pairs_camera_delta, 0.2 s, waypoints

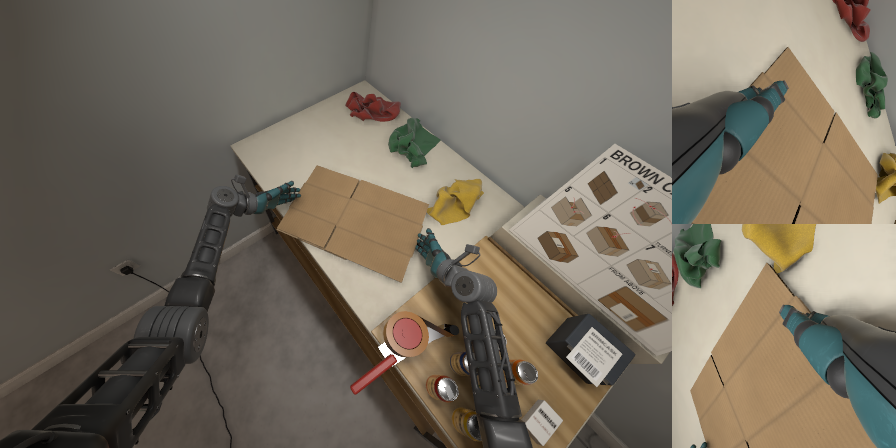R 199 47 768, -84 -38 39, 45 -9 89, 32, tips 56 104 74, 27 143 97, 5 159 95, -14 148 93. L -115 -61 837, 96 27 8, -4 41 -91, 29, tips 55 -104 74, 27 -144 96, 4 -153 102, -13 -153 85. Base. Head 10 62. Camera 1598, 0 -47 -88

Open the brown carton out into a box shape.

R: position x=-9 y=+2 z=+2 rotation rx=+0.3 ry=-3.2 rz=-0.1 grip=-15 thumb thumb_x=+0 thumb_y=+0 thumb_z=+0 index index_x=+0 index_y=+0 index_z=+0 middle middle_x=-1 middle_y=-10 middle_z=+12 ring ring_x=-9 ring_y=-5 ring_z=+7 | L: position x=+7 y=+7 z=+0 rotation rx=-1.7 ry=+2.3 rz=+0.6 grip=-1 thumb thumb_x=+0 thumb_y=+0 thumb_z=+1 index index_x=+0 index_y=-1 index_z=+0 middle middle_x=+0 middle_y=+0 middle_z=+0 ring ring_x=-8 ring_y=+12 ring_z=+15 | base forward=+0 left=+0 turn_left=+0.0
